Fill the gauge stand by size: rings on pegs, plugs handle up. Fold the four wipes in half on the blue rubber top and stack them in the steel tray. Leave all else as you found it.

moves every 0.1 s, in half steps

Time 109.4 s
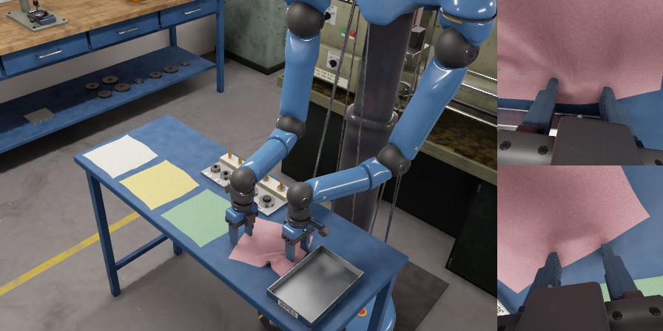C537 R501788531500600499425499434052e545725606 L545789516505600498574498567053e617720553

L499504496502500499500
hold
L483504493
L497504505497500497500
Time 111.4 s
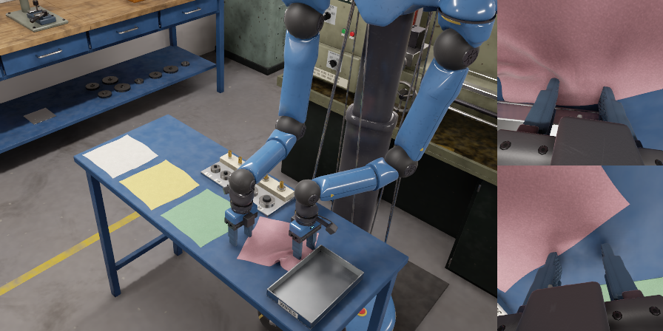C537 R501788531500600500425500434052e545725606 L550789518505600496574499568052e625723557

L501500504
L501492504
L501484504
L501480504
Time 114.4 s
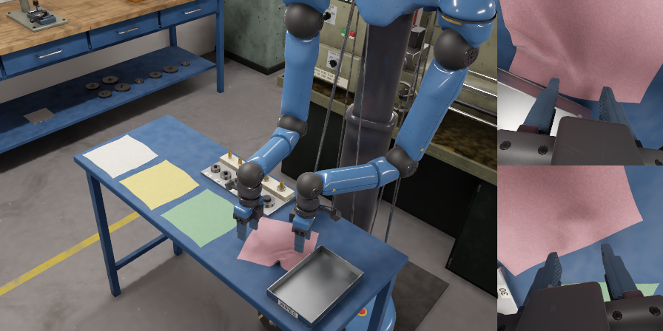C537 R507782532500600500442500419052e547725609 L548781519501600500541500591052e625723557

R527504506500472500500 L500516503500486500500
R527506506500472500500 L500516503
R525508507500474500500 L500516503500498500500
R518510505500482500500 L501518504
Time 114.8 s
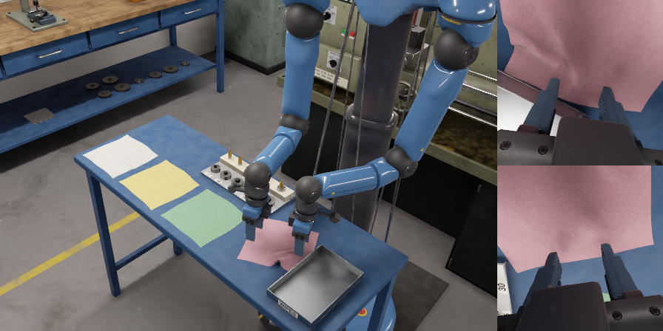C537 R512783532500600500460500408052e548725612 L548785518501600501537499593052e624722556

R511512504500490500500 L501518504
R507516505 L501516504
R504518505500498500500 L501514504
R503516503 L501510504
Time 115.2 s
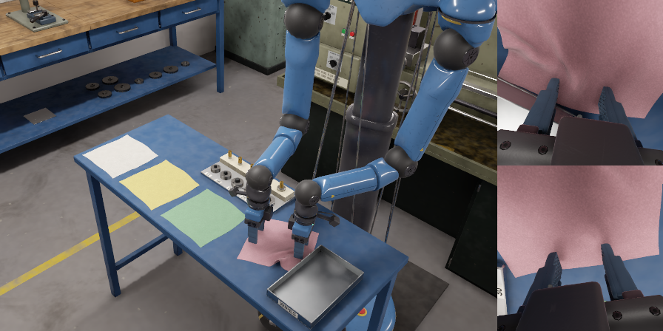C537 R513786533500600500463500407052e549725612 L548788519501600501537499593052e624722556

R503514503
hold
R503504503
hold
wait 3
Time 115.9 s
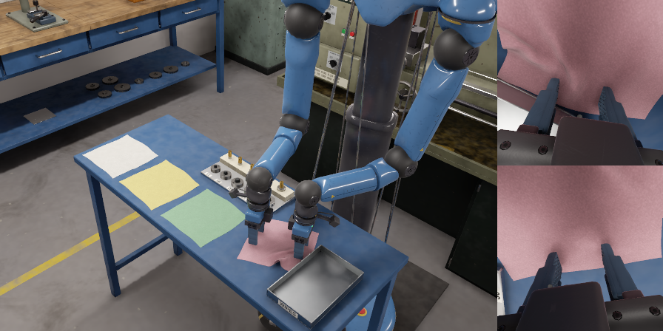C537 R513787532500600500463500407052e548725612 L548788519501600501537499593052e624722556

R501506504
R501506507
hold
hold
hold
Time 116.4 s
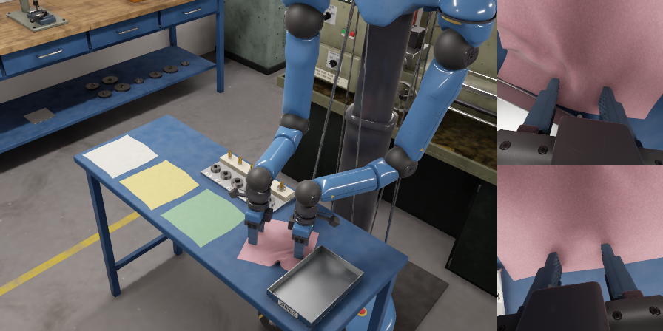C537 R513787533500600500463500407052e549725613 L548788519501600501537499593052e624722556

L501504504
hold
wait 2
L503502503
L503504503
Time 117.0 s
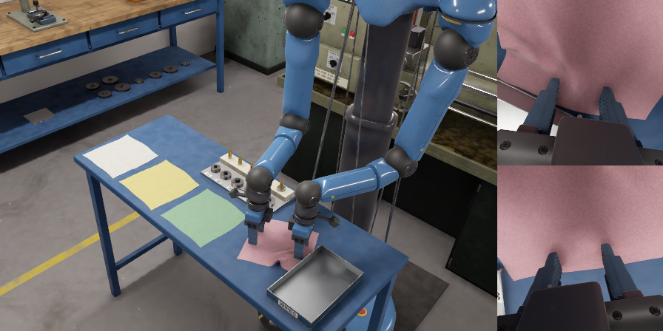C537 R513787533500600500463500407052e549725613 L548788519501600501537499593052e624722556

hold
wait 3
L500502503
hold
L501502504
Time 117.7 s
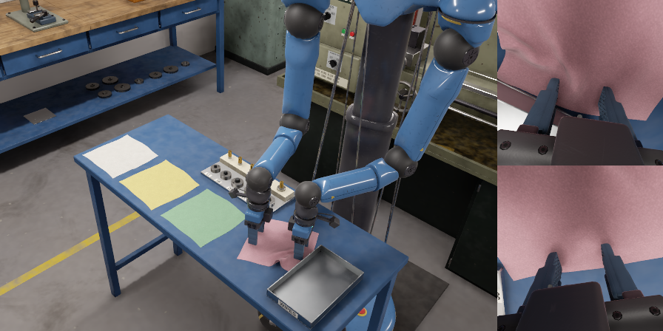C537 R513788533500600500463500407052e549725613 L548789518501600500537499593052e624722556

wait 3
L501504504
hold
hold
R501506502
R501508502
R503506503
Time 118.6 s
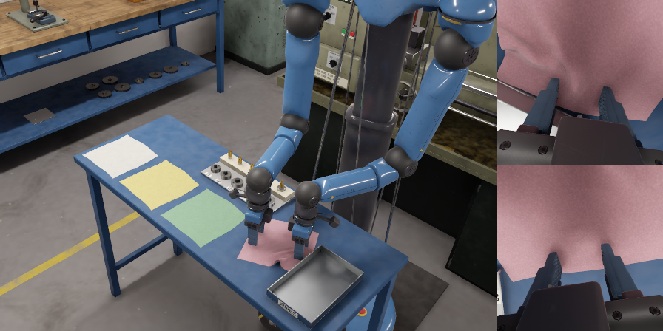C537 R513788533500600500463500407052e549725612 L548789518500600500537500593052e624722556

hold
hold
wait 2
R501504502
hold
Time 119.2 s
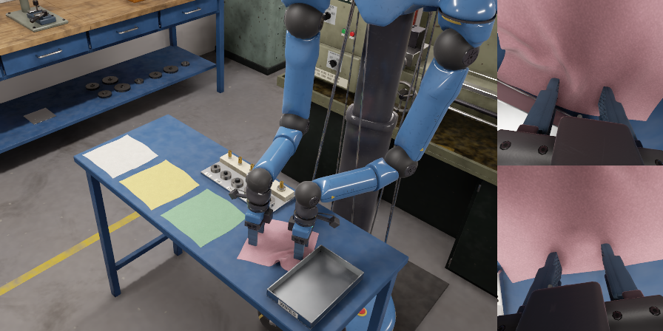C537 R513788533500600500463500407052e549725612 L548789519500600500537500593052e624722556

hold
R501504504
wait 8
R503504503
hold
hold
hold
hold
hold
R501506502
hold
hold
hold
R501506504500500500494 L501504504500500500495
hold
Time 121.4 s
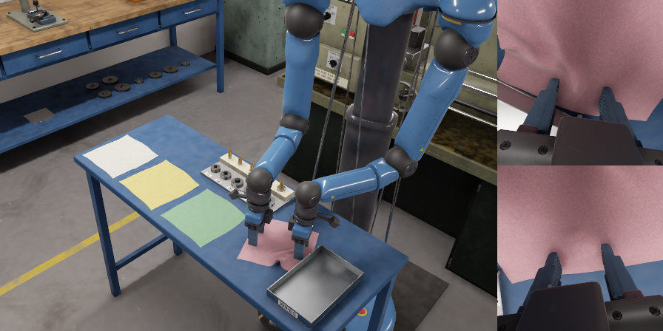C537 R513789533500600500463500407052e549725613 L548789519500600500537500593052e624722556

hold
hold
hold
hold
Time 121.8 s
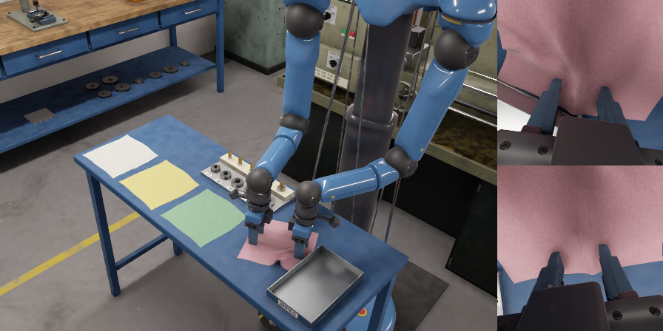C537 R513789533500600500463500407046e549725613 L548789519500600500537500593047e624722556

R503506503500500500496 L500504503500500500495
hold
hold
L501504504
R501506502499500498494 L501504504500500500495
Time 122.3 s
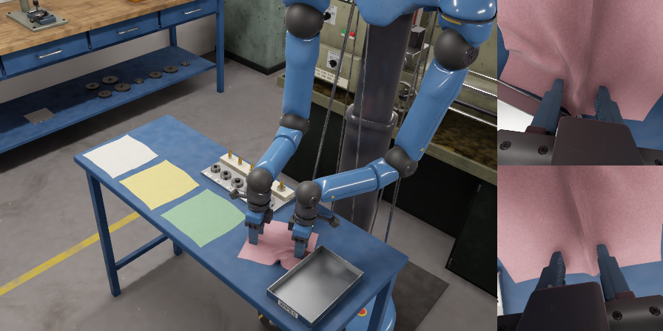C537 R513789533499600500463500407042e549725613 L548789519500600500537500593042e624722556

hold
R501506504500500500500
hold
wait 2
R501506502500500500495 L501504504502500499495
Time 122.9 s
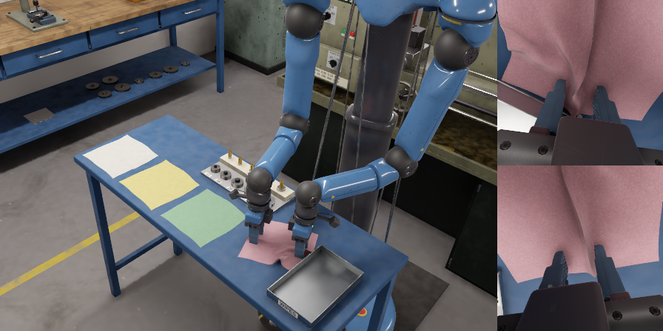C537 R513789533500600500463500407036e549725613 L548789519500600500537500593037e625722556

hold
hold
hold
hold
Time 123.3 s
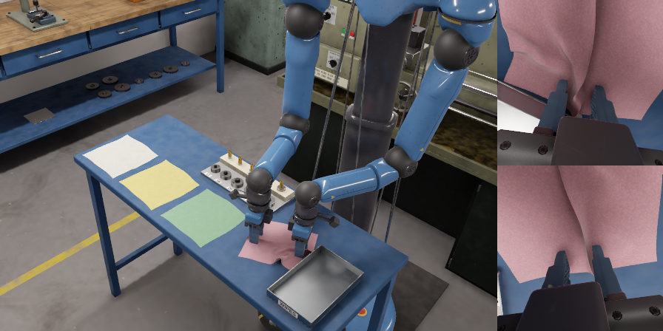C537 R513789533500600500463500407031e549725612 L548789519500600500536500593032e624722556

hold
R501506504500500500495 L501504504500502500495
hold
L501504504500500500500
hold
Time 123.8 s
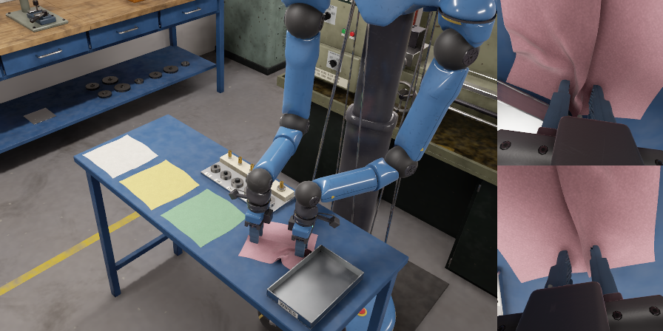C537 R513789533500600500463500407026e549725613 L548789519500600500537500593027e624722556

R501506504500500500495 L500504503500500500495
hold
hold
hold
R501506502500500500495 L501504504500500500495
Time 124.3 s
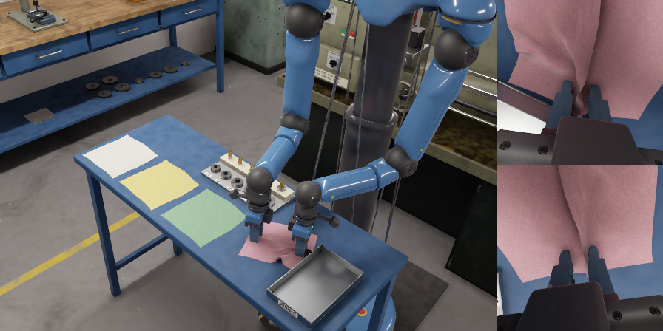C537 R513789533500600500463500407021e549725613 L548789519500600500537500593022e624722556

hold
hold
hold
R501506504500500500495 L501504504502500499495
hold
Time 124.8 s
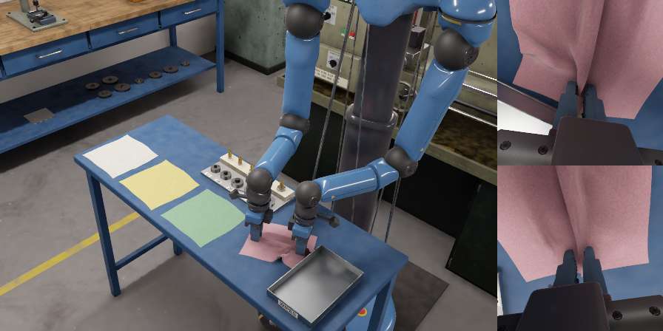C537 R513789533500600500463500407012e549725613 L548789519500600500537500593012e624722556

L503504503500500500500
hold
R503506503500500500494 L501504504500500500494
R503506503500500500494 L500504503500500500494
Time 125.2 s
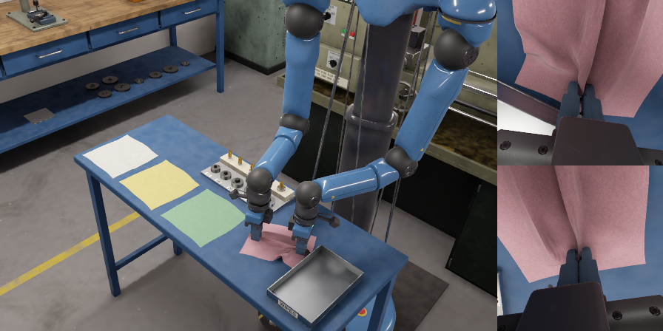C537 R513789533500600500463500407003e549725613 L548789519500600500537500593007e624722556

R500508503500500500495
hold
hold
hold
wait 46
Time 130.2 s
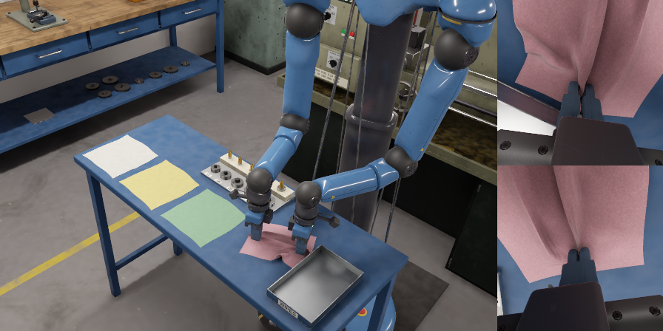C537 R513789533500600500463500407002e549725612 L548789519500600500537500593007e624722556

R501502504 L501500504
R501496504 L501494504
R500488503 L498486504
R498480504 L498478504
